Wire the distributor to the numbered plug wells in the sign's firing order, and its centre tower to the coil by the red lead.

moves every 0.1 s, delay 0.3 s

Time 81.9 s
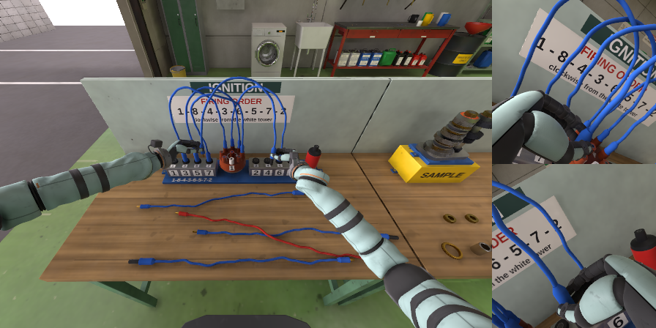C545 R524611375422528556561512578009t513527604i517549605m503549605e584612272 L462604373594523524528485405010t513475604i519453606m503453605e388568283 E500538

R476504518509500500500 L534505508509500500500
R480503513507500500500 L524503505507500500500e524525503
R488501506 L513501502504499500500e514515501
R496499500502500500500 Lt501487496i498508497m501504498e506507500
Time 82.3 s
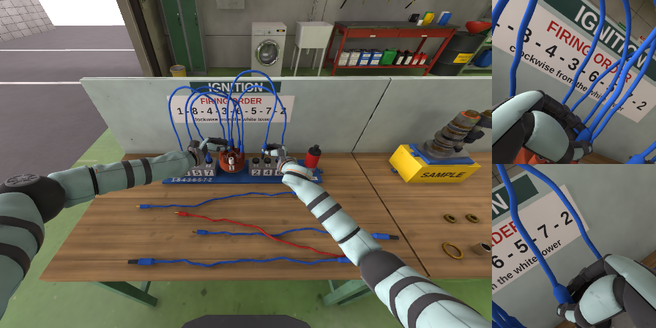C545 R516615386422524559561506579009t513527604i517549605m503549605e572612278 L484607381594522526528493404010t513475604i519453606m503453605e405571295 E500538

hold
hold
hold
hold
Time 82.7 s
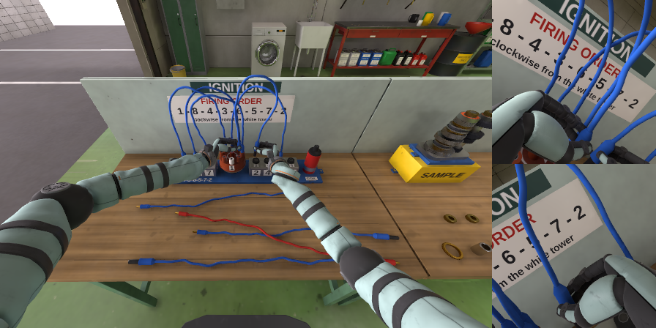C545 R510616390422520560561500579009t513527604i517549605m503549605e563612279 L491609383594520528528500404010t513475604i518453606m503453605e411578296 E500538

hold
hold
hold
hold
